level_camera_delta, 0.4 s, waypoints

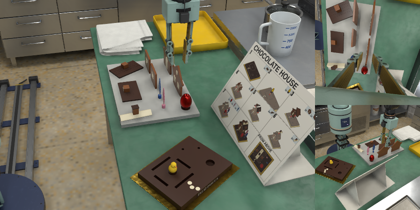R 80 743 1284, 0 100 0, 98 0 22, 41. Camera 909, 0 61 80, 100 0 0

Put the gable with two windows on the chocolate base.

R500536501499500500486
